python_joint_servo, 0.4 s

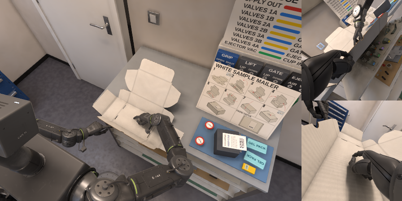R joints 54 36 -81 81 105 -42 -43, 485 -55 816, -19 20 -96, 36 93 13, 0, tips 27 65 79, 23 98 100, 4 33 53, -8 32 49, -18 31 46. L joints 17 56 -79 136 -31 -59 77, 335 100 852, 35 -14 -93, -85 36 -38, 0, tips 28 -66 80, 23 -89 103, 4 -34 53, -9 -32 49, -19 -32 46. Torso joints 763. Base. Camera 104 -388 1838, 46 30 -84, 49 -87 -5
right.servo_j([0.937, 0.625, -1.416, 1.406, 1.828, -0.729, -0.744])
right.gripper.move(0.000)
right.move_thumb(0.027, 0.065, 0.079)
right.move_index(0.023, 0.098, 0.100)
right.move_middle(0.004, 0.033, 0.053)
right.move_ring(-0.008, 0.032, 0.049)
right.move_little(-0.018, 0.031, 0.046)
left.servo_j([0.291, 0.981, -1.370, 2.379, -0.549, -1.023, 1.350])
left.gripper.move(0.000)
left.move_thumb(0.028, -0.066, 0.080)
left.move_index(0.023, -0.089, 0.103)
left.move_middle(0.004, -0.034, 0.053)
left.move_ring(-0.009, -0.032, 0.049)
left.move_little(-0.019, -0.032, 0.046)
torso.move(0.763)
base.move(0.000, 0.000, 0.000)

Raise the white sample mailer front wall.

right.servo_j([0.948, 0.612, -1.439, 1.391, 1.802, -0.737, -0.717])
right.move_index(0.020, 0.077, 0.106)
left.servo_j([0.631, 0.975, -1.355, 2.290, 0.084, -0.899, 1.027])
left.move_thumb(0.028, -0.065, 0.079)
left.move_index(0.025, -0.098, 0.099)
left.move_ring(-0.009, -0.031, 0.049)
